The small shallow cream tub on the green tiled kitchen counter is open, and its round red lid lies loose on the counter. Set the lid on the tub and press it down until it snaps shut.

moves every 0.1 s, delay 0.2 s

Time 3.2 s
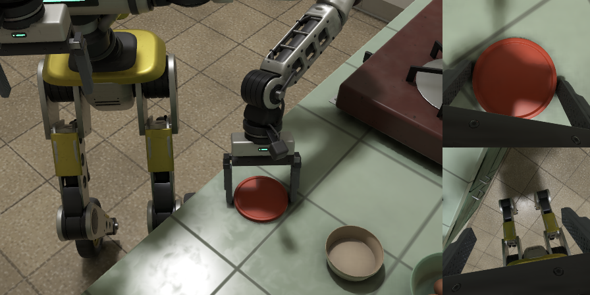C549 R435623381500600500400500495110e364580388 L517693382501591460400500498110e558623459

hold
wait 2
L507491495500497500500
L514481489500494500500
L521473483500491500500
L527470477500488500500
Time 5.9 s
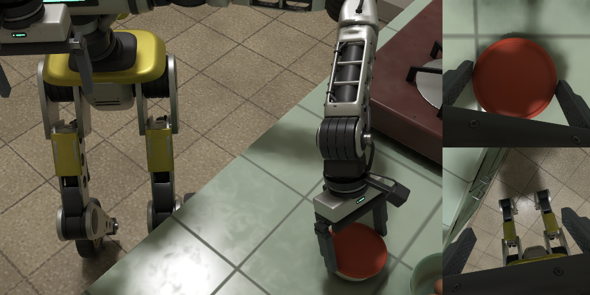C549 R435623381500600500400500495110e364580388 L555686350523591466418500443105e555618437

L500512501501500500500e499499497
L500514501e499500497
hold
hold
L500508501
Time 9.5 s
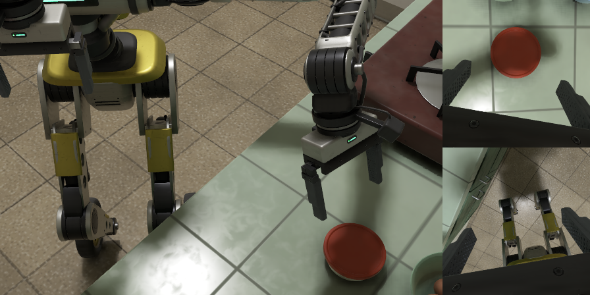C549 R435623381500600500400500495110e364580388 L549660360523591467418500443110e557616447

hold
hold
hold
hold
hold
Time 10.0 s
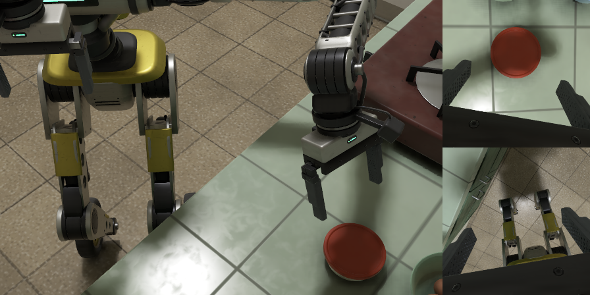C549 R435623381500600500400500495110e364580388 L549660360523591467418500443110e557616447

done
